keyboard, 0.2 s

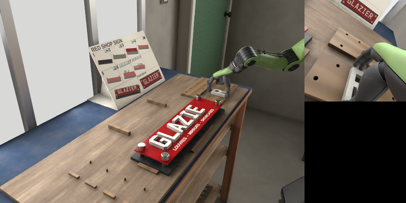R 326 539 1169, 0 100 -1, -77 1 63, 81, tips 15 -1 125, 24 95 125, 7 95 125, -10 40 66. Base. Camera 579, 0 45 89, 100 -1 0

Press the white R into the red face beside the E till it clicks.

> x16 thumb 0 10 0 index 0 -11 0 middle 0 -11 0
